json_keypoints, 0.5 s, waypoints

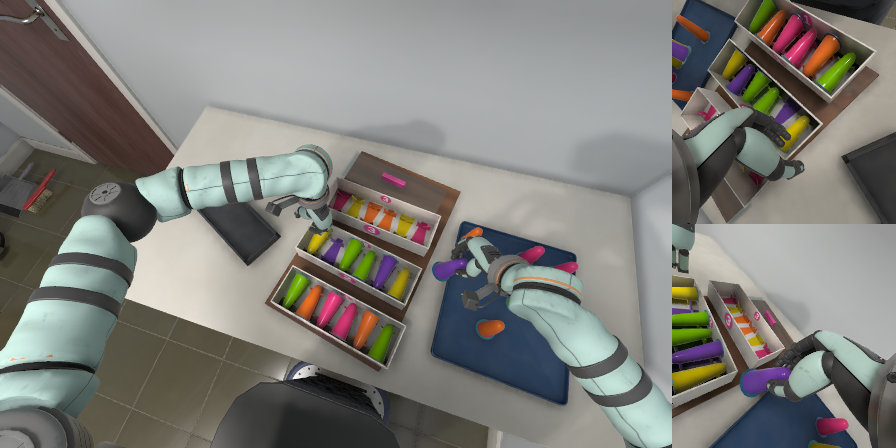R 479 -174 166, -4 19 -98, 96 28 2, 17, tips 13 24 104, 18 52 105, 3 54 105. L 496 159 125, 12 58 -81, 18 79 59, 32, tips 12 -17 104, 17 -62 105, 3 -61 106. Base. Camera 237 -29 760, 39 17 -91, 31 -95 -5
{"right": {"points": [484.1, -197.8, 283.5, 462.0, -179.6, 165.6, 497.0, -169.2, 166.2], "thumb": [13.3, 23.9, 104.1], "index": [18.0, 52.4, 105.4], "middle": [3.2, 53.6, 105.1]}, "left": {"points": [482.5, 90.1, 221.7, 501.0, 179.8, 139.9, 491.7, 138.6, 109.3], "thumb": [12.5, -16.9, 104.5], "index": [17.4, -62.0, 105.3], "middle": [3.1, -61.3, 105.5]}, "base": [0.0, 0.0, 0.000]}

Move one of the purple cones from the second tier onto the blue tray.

{"right": {"points": [488.4, -225.8, 258.1, 477.7, -229.7, 138.1, 497.6, -218.7, 138.1], "thumb": [13.9, 34.7, 101.4], "index": [17.6, 46.3, 103.5], "middle": [3.5, 49.9, 103.8]}, "left": {"points": [477.8, 64.2, 205.1, 497.1, 153.9, 123.5, 487.3, 112.9, 92.8], "thumb": [12.6, -17.2, 104.5], "index": [17.4, -61.5, 105.3], "middle": [3.1, -60.9, 105.5]}, "base": [-0.3, -0.6, 0.000]}
